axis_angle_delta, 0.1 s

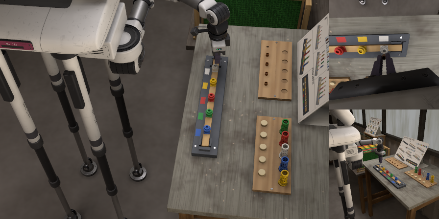R 552 155 976, 0 0 -100, -22 98 0, 11. Base. Camera 683 -1177 2352, -16 60 -78, 98 18 -7

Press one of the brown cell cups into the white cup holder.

position: -0.4 0.0 -0.6; gripper: 0.0
